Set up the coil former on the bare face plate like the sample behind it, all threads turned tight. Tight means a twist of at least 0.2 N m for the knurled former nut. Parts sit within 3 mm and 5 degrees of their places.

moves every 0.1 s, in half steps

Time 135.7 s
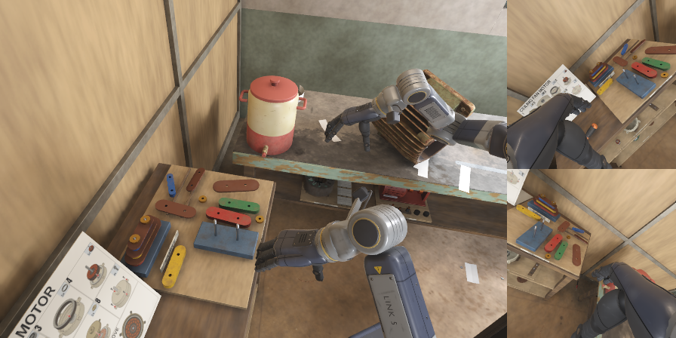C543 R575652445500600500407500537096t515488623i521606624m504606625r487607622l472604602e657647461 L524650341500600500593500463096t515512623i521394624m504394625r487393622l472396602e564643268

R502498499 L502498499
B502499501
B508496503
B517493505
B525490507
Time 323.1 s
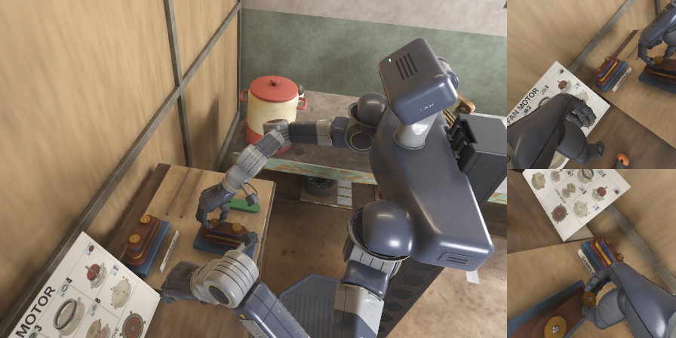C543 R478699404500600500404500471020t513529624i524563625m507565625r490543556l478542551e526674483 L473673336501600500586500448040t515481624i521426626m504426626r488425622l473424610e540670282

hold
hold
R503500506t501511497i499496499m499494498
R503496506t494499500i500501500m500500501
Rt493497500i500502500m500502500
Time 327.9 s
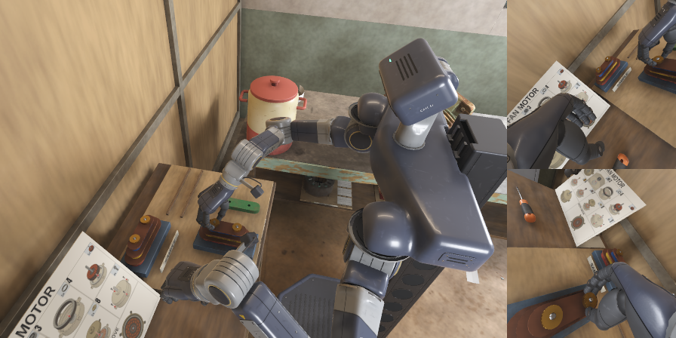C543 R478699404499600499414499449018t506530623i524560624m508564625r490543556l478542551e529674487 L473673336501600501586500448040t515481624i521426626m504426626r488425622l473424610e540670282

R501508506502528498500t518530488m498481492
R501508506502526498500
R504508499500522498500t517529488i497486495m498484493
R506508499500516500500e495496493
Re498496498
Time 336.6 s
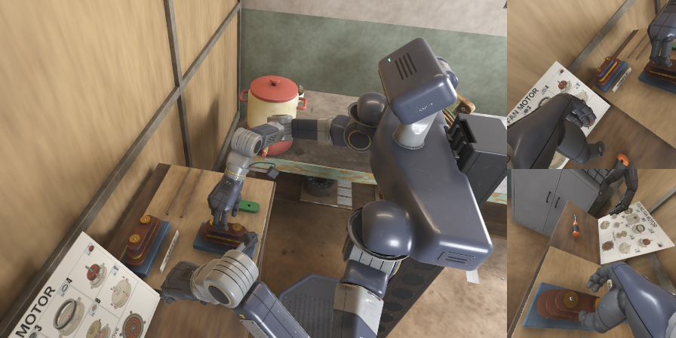C543 R489693402500600500452500412040t515519624i524574626m507574626r490540566l478539560e530673490 L473674336501600500586500448040t515481624i521426626m504426626r488425622l473424610e540670282

R522500497500464500500
R522500497500464500500
R522500497500464498500
R520500497500468500500
R514500498500478500500
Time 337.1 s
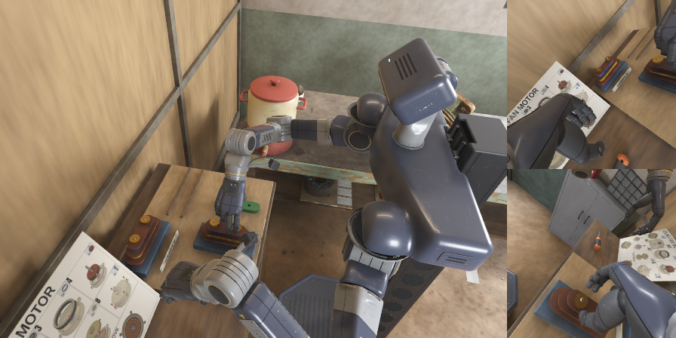C543 R494693401500600500482500402040t515519624i524574626m507574626r490540566l478539560e529673489 L473674336501600500586500448040t515481624i521426626m504426626r488425622l473424610e540670282

R510500501500486500500
R506498501500492500500
R504498501
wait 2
R502500502t501503499i500498499m499498499
R502502502498498500500t501511498i500494499m499494498r500500498l500500498
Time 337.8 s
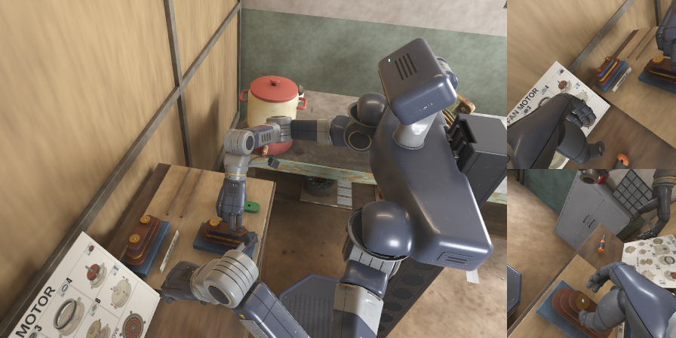C543 R495693401500600500487500401039t515520624i523574625m507574626r490540566l478539560e529673488 L473673336501600500586500448040t515481624i521426626m504426626r488425622l473424610e540670282

R502506502t501504500i500498500m500498500r499500500l501500500
R502510502t501511498i500495500m500494499r500500498l501500498
R502514502t500500501i500499500m500499500r500500501l500500501
R502516502t499496501i500501500m500501500
R502514502l500500501
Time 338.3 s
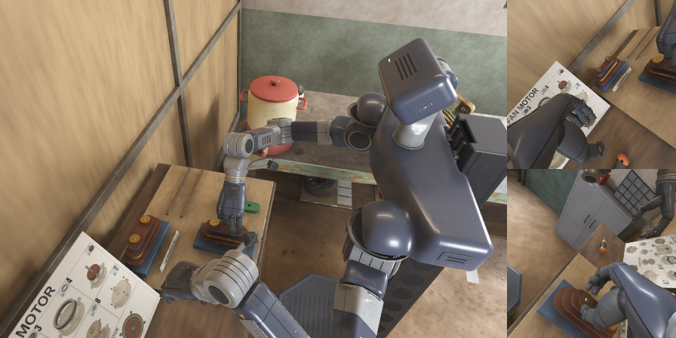C543 R495696401500600500488500401027t515527624i524569625m506569624r490540565l478539559e530675488 L473674336501600500586500448040t515481624i521426626m504426626r488425622l473424610e540670282

R502512502
R502508502
R502504502
Re501494504
hold
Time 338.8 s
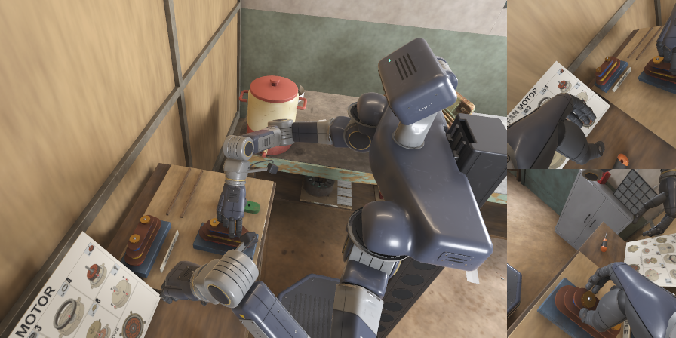C543 R495698401500600500488500401033t515523625i524571625m506571625r490540566l479539559e531676489 L473673336501600500586500448040t515481624i521426626m504426626r488425622l473424610e540670282

hold
hold
Rt500506500i500496501m500496501
hold
Rt500506500i500495500m500495500
Rt500502500i500493500m500494500
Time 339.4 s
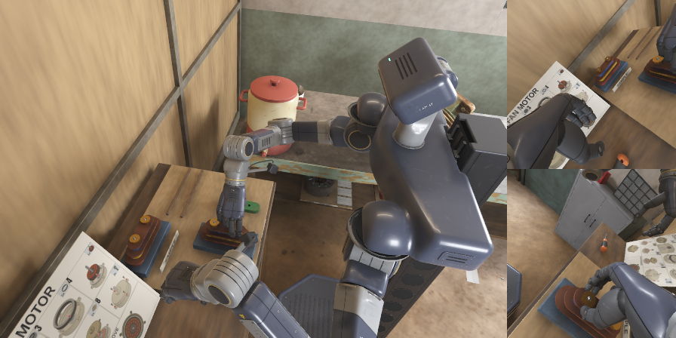C543 R495698401500600500488500401025t515527625i524568626m506568626r490540566l479539559e531676489 L473674336501600500586500448040t515481624i521426626m504426626r488425622l473424610e541670283

Rt500500499i500493500m500494500
Rt500502499i500499499m500499499
Rt501511497i499496498m500497498r500500499l500500499
Rt502521494i499493497m500493496r500500497l501500497
Rt502525492i498489497m500490496
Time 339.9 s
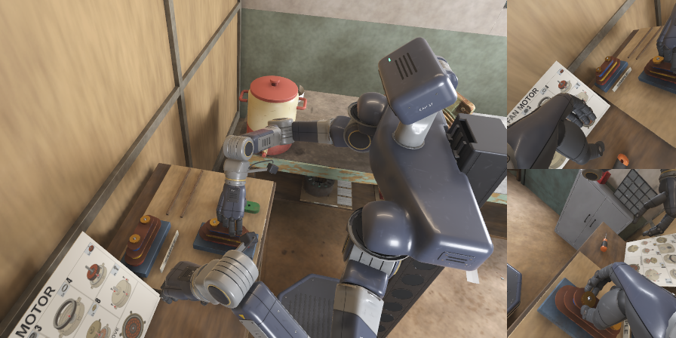C543 R495698401500600500488500401021t515529624i524564625m506565625r490540565l479539558e531676489 L473674336501600500586500448040t515481624i521426626m504426626r488425622l473424610e541670282

Rr500500497l501501497
Rt502522493m499489496r500500497l501501497
hold
Ri499489496r500500497l500500498
hold
Rm500490496r500501497l500500498
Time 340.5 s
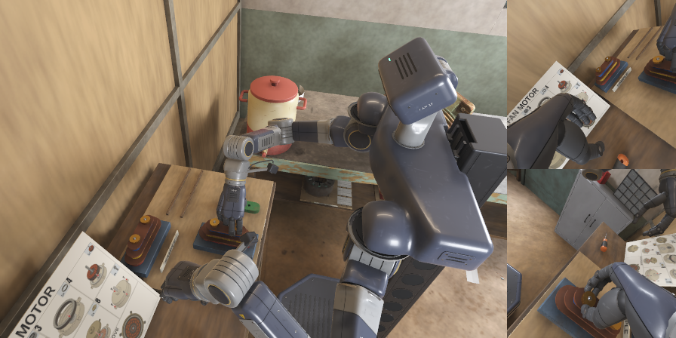C543 R495698401500600500488500401019t515529624i524564625m506564625r490540559l479540554e531676489 L473673336501600500586500448040t515481624i521426626m504426626r488425622l473424610e541670283

R502498502500504502500
R502498502500512502500
R502498500500522500500r500501499l500501499
R502500500500530500500
R502500502500534500500
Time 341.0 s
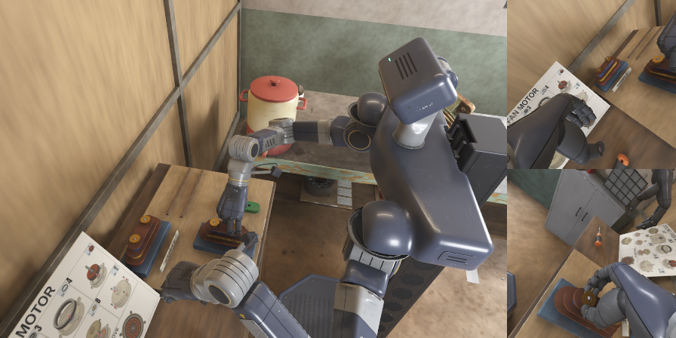C543 R495698401500600500473500404019t514530624i524563625m506564625r490542557l479541552e532677490 L473673336501600500586500448040t515481624i521426626m504426626r488425622l473424610e541670283

R502500502500536500500m500491496r499501499l500501499
R502500500500536500500
R502500502500536500500e501498504
R502500502500536500500
R500500502500534500500
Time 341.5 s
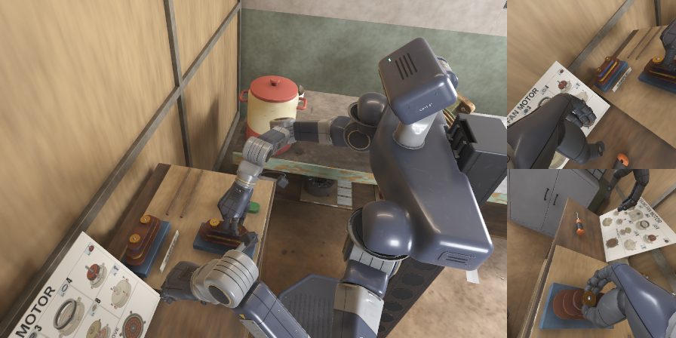C543 R495699401500600500442500419019t514530624i525563625m506564625r490542556l478542551e533677491 L473674336501600500586500448040t515481624i521426626m504426626r488425622l473424610e540670283

R500502500500534500500
R502504502500536502500
R502504502500534500500
R500504502500530500500t505522492r500501500
R500504502502528500500e489494489
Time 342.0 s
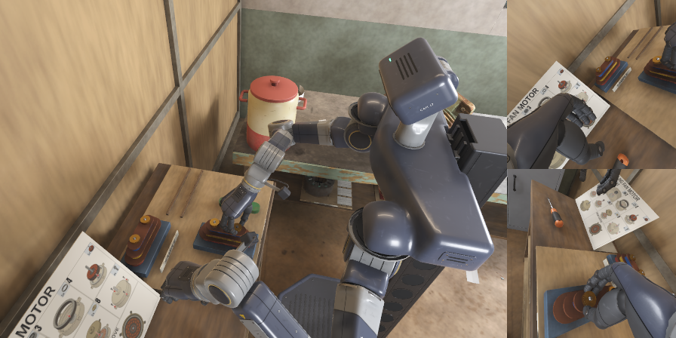C543 R495699400500600499421499439019t511530624i525563625m506565625r490542556l478542551e531678488 L473673336501600500586500448040t515481624i521426626m504426626r488425622l473424610e540670283

R500504502502526500500t509522492i497490497m500490496
R500504502500526500500
R501504504500526500500t512523492
R501504504500526498500
R501504504500528498500t515524492
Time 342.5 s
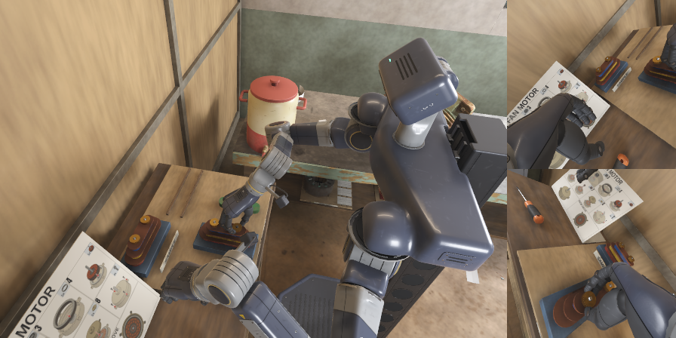C543 R495699400499600500408499461019t508529623i524563625m507564625r490543556l478542551e529677484 L473673336501600500586500448040t515481624i521426626m504426626r488425622l473424610e540670283

R502504502502526500500
R504502501502520500500t517524492m499492497
R504502499500514498500
Rt519524492i497489497
hold
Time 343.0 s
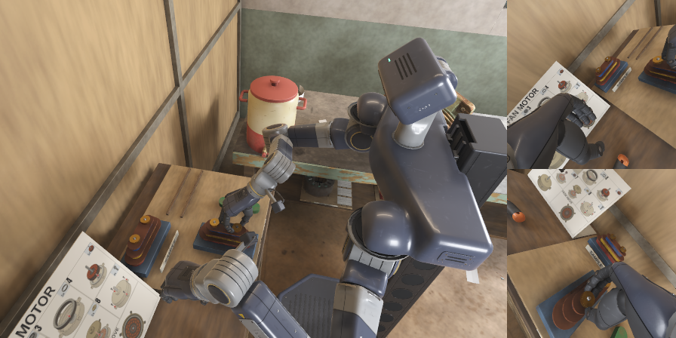C543 R494699401499600500403499476018t507529623i524563625m506561624r490543556l478542551e527677480 L473673336501600500586500448040t515481624i521426626m504426626r488425622l473424610e540670283

hold
R506500497t510512497i499494498m500497499
R506496497t499500500i500499500m500501500
Rt500498500i500501500m500502500
R504498499500498500500t499496500i500502500m500502500
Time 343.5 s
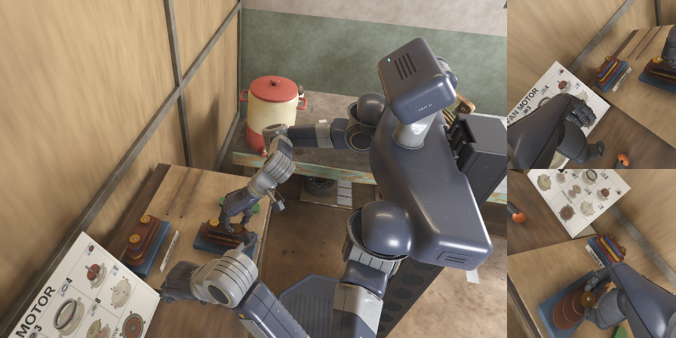C543 R494698401500600500403499477020t507528624i524564625m506563624r490543556l478542551e527677480 L473674336501600500586500448040t515481624i521426626m504426626r488425622l473424610e540670282

R504498501500488500500t500496500i500504500m500503500
R504498501500476500500t502494500i500506500m500506500r500499502l500499501
R502500502500460500500t505496500i500504500m500507500r500500504l501497503e514494532
R502500502500448500500t506498501r500499504l501498505
R503500504500444500500t505500501m501502501
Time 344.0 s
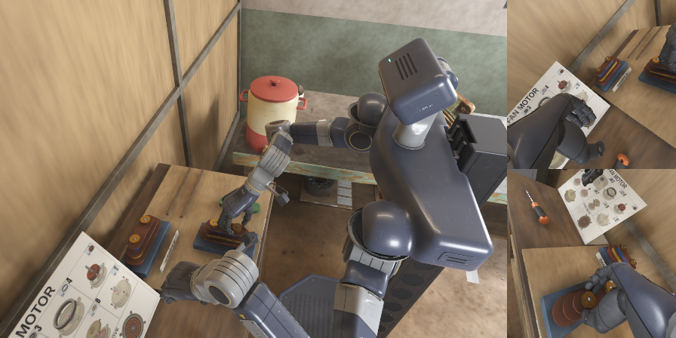C543 R495698400499600500414500449033t511522624i524570625m506571624r490542560l479539554e530677486 L473674336501600500586500448040t515481624i521426626m504426626r488425622l473424610e540670282

R502498502500442500500r500497504l500500502
R502498502500442500500t502500500r500498504l500500502
R500498502500444500500m500499500r500499504
R500500502498456500500t501500500r500500502
R502500502498468500500r500500502l501500502
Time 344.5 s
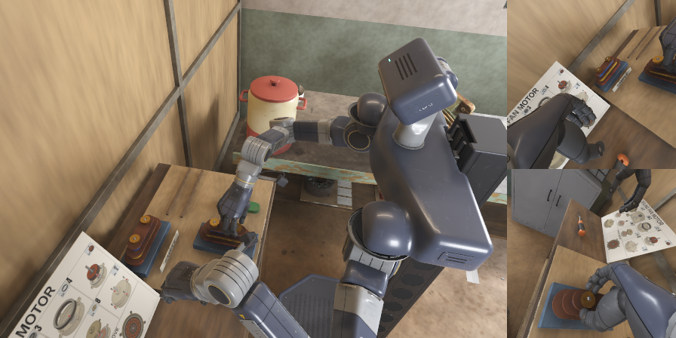C543 R494698400500600500450500414033t515523624i524570625m507571625r490540565l478539557e533677491 L473674336501600500586500448040t515481624i521426626m504426626r488425622l473424610e540670282

R504498501500482500500
hold
R502500502l500500501
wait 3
Rt500505500i500495500m500495500
hold
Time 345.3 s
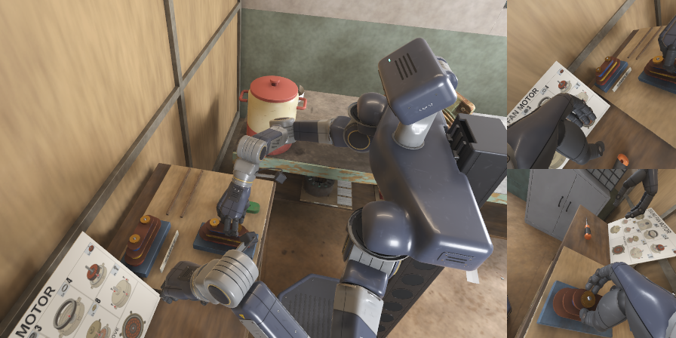C543 R494698401500600500457500410031t515523624i524569625m506570625r490540566l479539559e533677491 L473674336501600500586500448040t515481624i521426626m504426626r488425622l473424610e540670282

Rt500505500m500495500
Rt500505500i500495500m500495500
Rt500500499m500495500
Rt501505499i499498500m500498499
Rt502517495i498493498m499493497r500501498l500500498
Rt503528490i498488495m499488494r500500497l501500497
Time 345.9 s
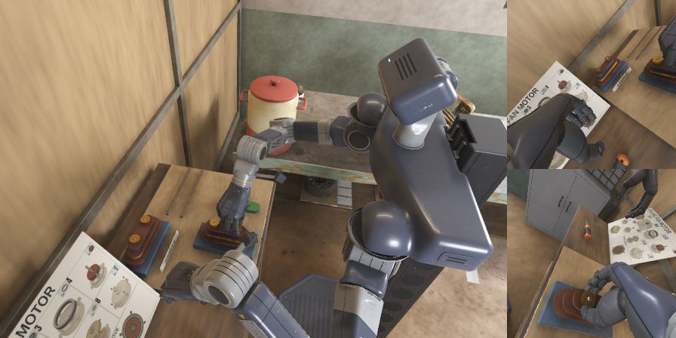C543 R495698401500600500457500410020t515529624i524564626m506564625r490540565l478539558e533677491 L473674336501600500586500448040t515481624i521426626m504426626r488425622l473424610e540670282

Rt503531488i498486495m499486494
Rt504530488i498485494m500485493r500500497l501501497
Ri497485495r500500497
Rl500500498
Rr500500497l500500498
R502498502500504500500
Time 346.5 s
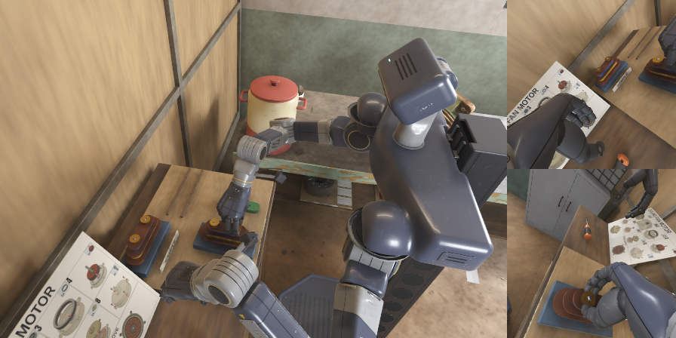C543 R495698401500600500457500410019t514530624i524564625m507564625r490540561l479540554e533677491 L473674336501600500586500448040t515481624i521426626m504426626r488425622l473424610e540670282

R502500502500512500500r500501497l500501498
R502504502500520500500e503498504
R502506502500526500500
R502508502500528500500r500501498l500501499
R502508502500528500500
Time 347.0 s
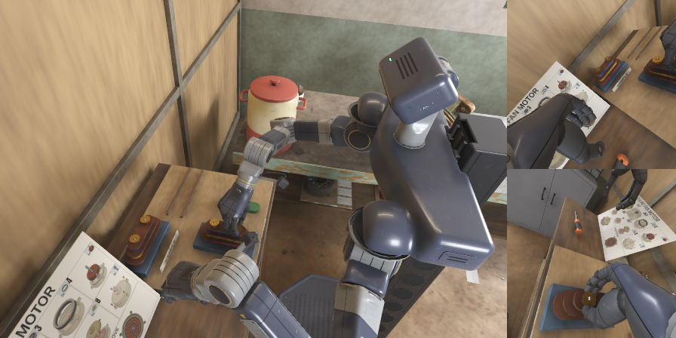C543 R495699400500600499441499420019t512530624i524563625m507564625r490541557l478541552e533677491 L473673336501600500586500448040t515481624i521426626m504426626r488425622l473424610e541670283

R500508502502528500500
R500508502502528500500t508530488r499501499l500501499
R501508504502528500500
R501508504502528500500t510530488i497487495r500501499
R501508504502526500500
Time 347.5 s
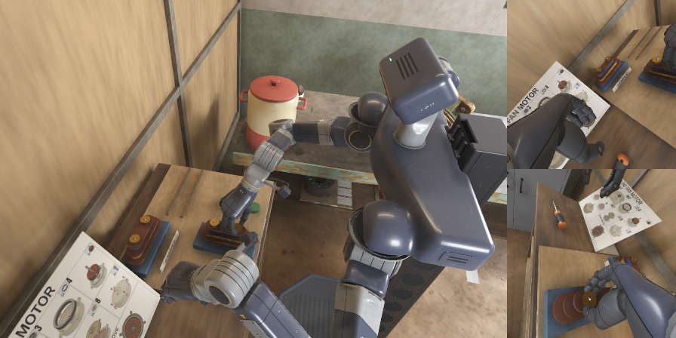C543 R495699400499600500422499437019t511530624i524562625m507565625r490542556l478542551e532678488 L473674336501600501586500448040t515481624i521426626m504426626r488425622l473424610e540670283

R501508504500522498500e493498491
R501508504500516498500t512531488
hold
R501508504502504500500t515531488m498484494
hold
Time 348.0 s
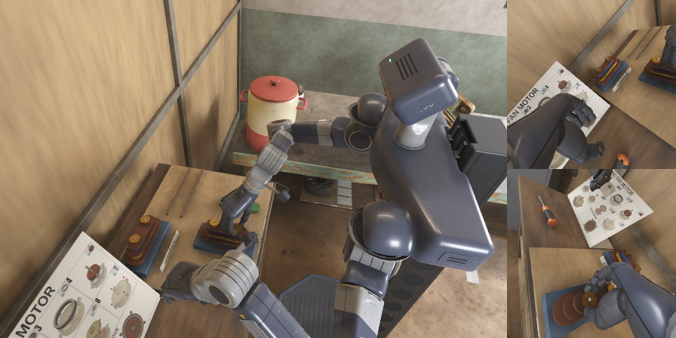C543 R495699400499600500416499446019t509529624i524562625m507564625r490543555l478542551e530677487 L473673336501600501586500448040t515481624i521426626m504426626r488425622l473424610e540670282

hold
R503502504t511521493i498491497m499490496
R503496504t502505499i500498499m500498499
Rt499499500i500501500m501501500
R503498504500500500500t498498500i500502500m501502500
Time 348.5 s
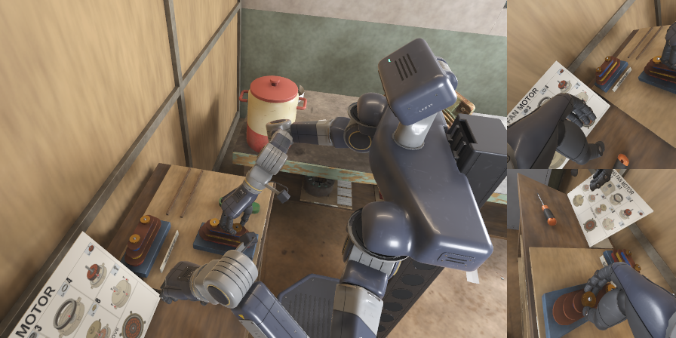C543 R495698400500600500416500446022t510528624i524564625m507565625r490543555l478542551e530677487 L473674336501600501586500448040t515481624i521426626m504426626r488425622l473424610e540670282

R503498504500488500500t499497500i500503500m500503500
R503498504500474500500t500494500i500505500m500505500r500500501l500499501
R502498502500460500500t503495500i499506500m499505500r500499503l500498503
R502498502500448500500t504497500m499502500r500497505l501497504
R502498500498442500500t504500500i500501500r500498506l500499504
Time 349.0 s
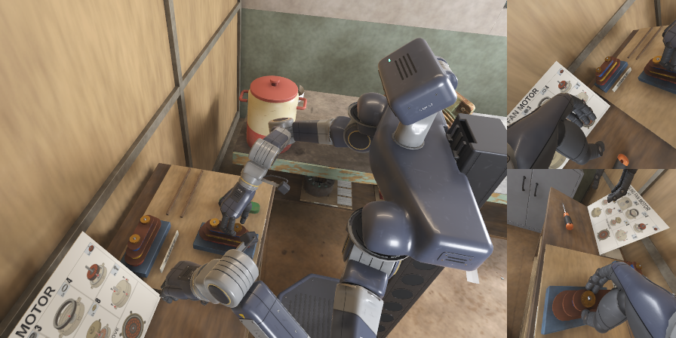C543 R495698401500600501435500424034t512522624i524571625m507571625r490541558l478540553e532677490 L473673336501600500586500448040t515481624i521426626m504426626r488425622l473424610e540670282

R500500500498444500500l501500503e503494510
R500500502498454500500l500500502
R502498502500466500500t501500500r500500502
R504498501500482500500r500500502l500500502
Rr500500502
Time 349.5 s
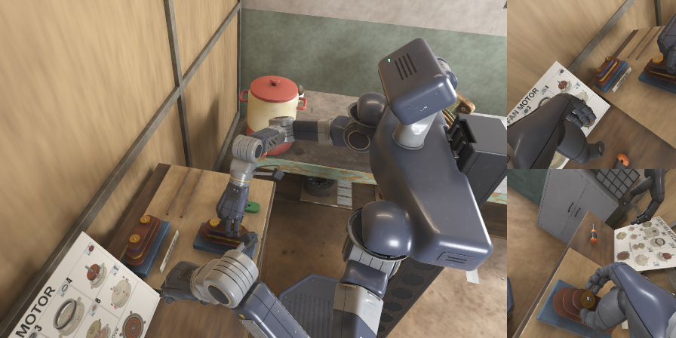C543 R495698400500600500468500405033t514523624i524570625m506571625r490540564l478540557e532676491 L473674336501600500586500448040t515481624i521426626m504426626r488425622l473424610e540670282

Rr500500502
Rr500500502l501500501
Rt500503500i500497500m500496500l501499502
Rt500504500m500495500
Ri500496500m500495500
Rt500504500i500496500m500495500
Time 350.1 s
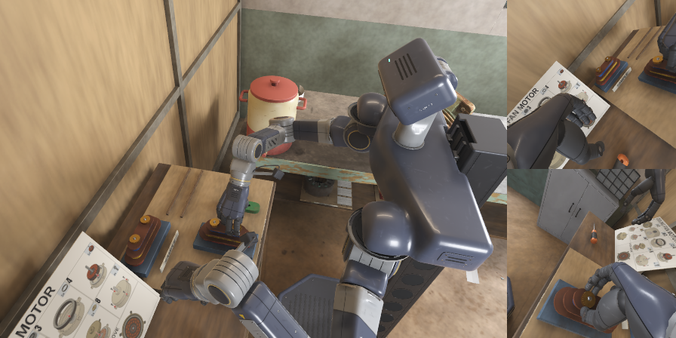C543 R495698401500600500468500405026t515526624i524567625m506566625r490540566l479539560e532676491 L473674336501600500586500448040t515481624i521426626m504426626r488425622l473424610e540670282

Rm500495500
Rt500503501i500496501m500500499
Rt500499500i499496500m500501499
Rt501505499i499499500m500496499
Rt502516495i498494497m500490497r500500497l500501498
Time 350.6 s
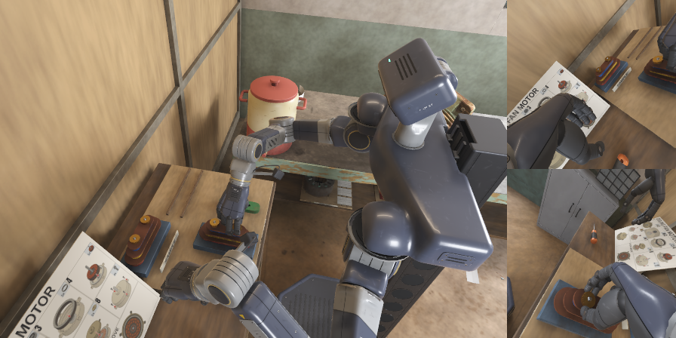C543 R495698400500600500468500405022t515527624i524565626m506565625r490540566l479539560e532676491 L473674336501600500586500448040t515481624i521426626m504426626r488425622l473424610e540670282

Rt503523493i498491497m499487496l501500497
Ri499490497r500500497l501500497
Rt503524492i499489497m499487495r500500497l501500497
Rt503526490i498488496m500486494r500500497
Rt504529488i498487495m500484493r500500497l500500498
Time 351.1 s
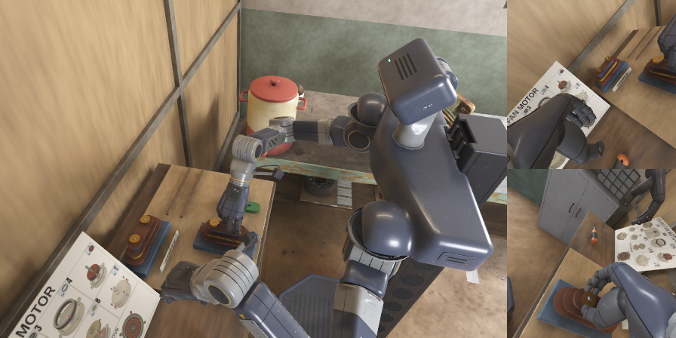C543 R495698401500600500468500405019t514529624i524563625m506564625r491540562l479539555e532676491 L473673336501600500586500448040t515481624i521426626m504426626r488425622l473424610e540670282

Rr500500497l500500498
Rt504528489l500500498
R502498502500508500500r500501497l500501498
R502500502500516500500
R502502502500526500500
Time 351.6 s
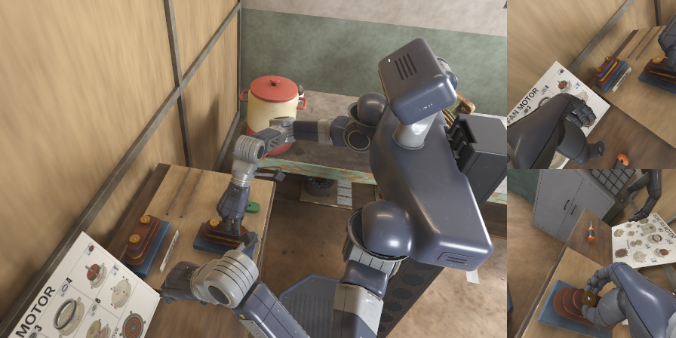C543 R495698401500600500460500408019t513530624i525563625m506564625r491541557l479540552e532676491 L473673336501600500586500448040t515481624i521426626m504426626r488425622l473424610e540670282

R502504502500534500500r499501499l500501499
R500508502500536500500
R500510502500536500500e500500500
R500510502502532500500t508529489r500501499l500501499
R501508504502528500500
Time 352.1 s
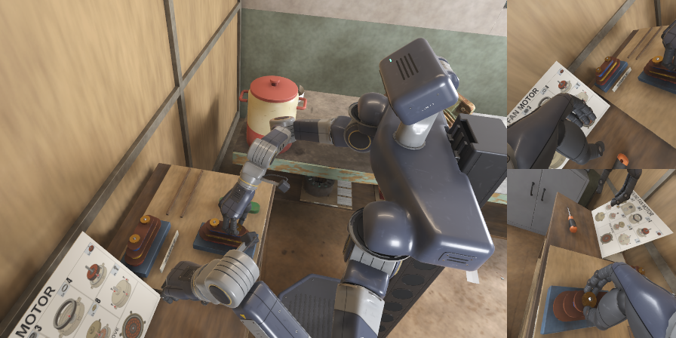C543 R495699400499600499434499425019t510529624i525562624m507565625r490542556l478542551e532676491 L473673336501600500586500448040t515481624i521426626m504426626r488425622l473424610e540670282

R501508504502528500500t511529488r500502499
R501508504502528498500
R501508506502528498500
R501508504500526500500
R502508502500526500500
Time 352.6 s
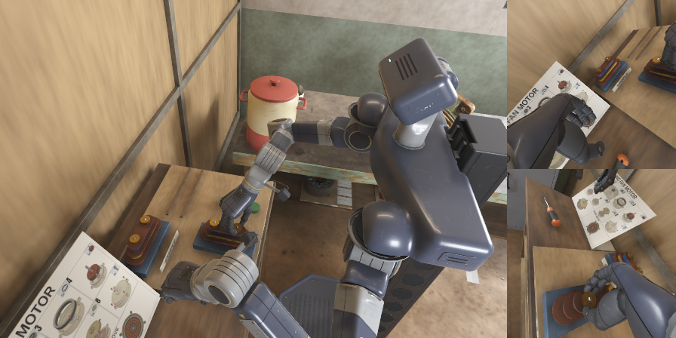C543 R494699400499600499417499444019t511529623i525562624m507563625r490543556l478542551e531677488 L473673336501600500586500448040t515481624i521426626m504426626r488425622l473424610e540670283

R502508502502526498500
R503508504502524498500t512530488m499485494
R503508504500518498500
R503508504500512498500t515530488
hold
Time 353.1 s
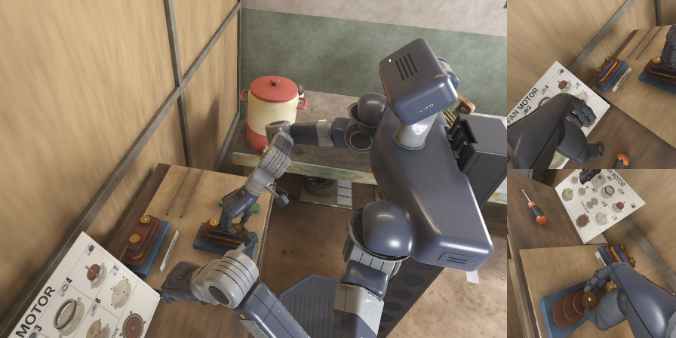C543 R494699400499600500410499457018t508529623i525561624m507563624r490543556l478542551e529677485 L473673336501600501586500448040t515481624i521426626m504426626r488425622l473424610e540670282

Rt517531488
hold
R503506504t514524492i497491497m499489496
R503502504t505508498i499497499m500496499
R503496504t500499500i500501500m500501500
